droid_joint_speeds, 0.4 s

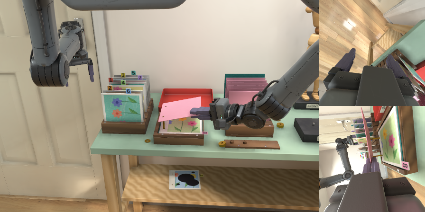R joints -8 57 -71 95 16 38 106, 206 -149 108, 41 89 -19, 0 -21 -98, 5. L joints -2 3 8 103 16 -102 7, 410 333 147, 0 0 -100, 50 -87 0, 94. Torso joints 532. Base. Camera -773 -166 599, 90 13 -43, 12 -99 -4

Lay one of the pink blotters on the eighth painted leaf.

[0.02, -0.16, 0.00, -0.26, -0.03, 0.12, -0.01, 1.00, 0.00, 0.00, 0.00, 0.00, 0.00, 0.00, 0.00, 0.00, 0.000, 0.000, 0.000, 0.000]
